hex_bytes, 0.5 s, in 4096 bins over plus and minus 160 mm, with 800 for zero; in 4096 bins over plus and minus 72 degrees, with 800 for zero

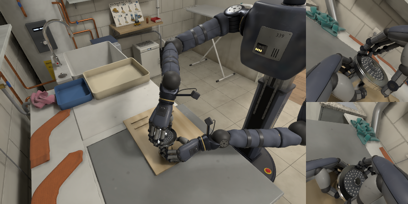R 5 561 459, 0 100 0, -45 0 -89, 87, tips 14 -5 124, 22 97 125, 4 97 125, -13 92 121, -27 93 108. L 6 615 459, -81 28 52, 54 0 84, 46, tips 15 -16 124, 21 -77 125, 4 -78 126, -13 -76 122, -26 -72 109. Base. Camera 684, -5 64 77, 100 8 0

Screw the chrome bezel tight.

7F48097F47FC808BB53FF80C804801800800800800800800800800800800800800800800800800800800ABF80080080080080080080080080080E80280A7FA7F07FB800800800
